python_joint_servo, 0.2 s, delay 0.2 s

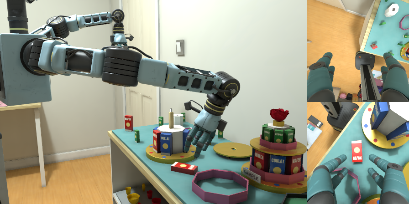R joints 73 73 -84 59 109 -92 -38, 423 -519 100, -14 36 -92, 93 35 0, 50, tips 19 -33 131, 19 33 131, -19 32 131, -19 -33 131. L joints 124 19 -116 55 -56 98 -59, 569 164 371, 0 0 -100, 0 -100 0, 112, tips 19 66 131, 19 -66 131, -19 -66 131, -19 66 131. Torso joints 665. Base. Camera -187 -1073 398, 61 77 -18, 78 -62 -2
right.servo_j([1.270, 1.282, -1.466, 1.021, 1.907, -1.606, -0.657])
right.gripper.move(0.050)
right.move_thumb(0.019, -0.033, 0.131)
right.move_index(0.019, 0.033, 0.131)
right.move_middle(-0.019, 0.032, 0.131)
right.move_ring(-0.019, -0.033, 0.131)
left.servo_j([2.168, 0.324, -2.027, 0.956, -0.978, 1.712, -1.026])
left.gripper.move(0.112)
left.move_thumb(0.019, 0.066, 0.131)
left.move_index(0.019, -0.066, 0.131)
left.move_middle(-0.019, -0.066, 0.131)
left.move_ring(-0.019, 0.066, 0.131)
torso.move(0.665)
base.move(0.000, 0.000, 0.000)

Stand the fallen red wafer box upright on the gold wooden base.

right.servo_j([1.178, 1.211, -1.466, 0.914, 2.015, -1.631, -0.757])
right.gripper.move(0.051)
right.move_middle(-0.019, 0.033, 0.131)
right.move_ring(-0.019, -0.032, 0.131)
left.servo_j([2.169, 0.325, -2.027, 0.958, -0.978, 1.712, -1.025])
